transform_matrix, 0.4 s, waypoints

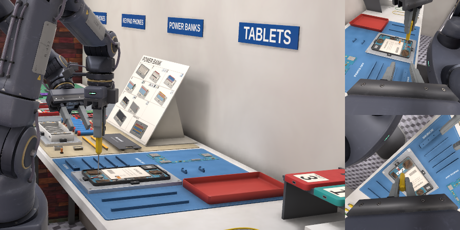R 329 31 985, 0 0 -100, 57 82 0, 15. L 316 187 972, 15 -76 -63, -98 -19 0, 40. Base. Camera -86 -1355 1301, 40 90 -18, 92 -40 4
right matrix: -0.824 0.567 -0.002 0.329 0.567 0.824 -0.005 0.031 -0.001 -0.005 -1.000 0.985; gripper: 0.015
left matrix: 0.116 -0.982 0.149 0.316 -0.619 -0.189 -0.762 0.187 0.777 -0.004 -0.630 0.972; gripper: 0.040
base: 0.000 0.000 0.000

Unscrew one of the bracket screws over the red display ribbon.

right matrix: -0.926 0.378 0.003 0.329 0.378 0.926 0.001 0.030 -0.003 0.002 -1.000 0.981; gripper: 0.000
left matrix: 0.112 -0.984 0.137 0.316 -0.623 -0.177 -0.762 0.187 0.774 0.000 -0.633 0.972
base: 0.000 -0.001 0.000
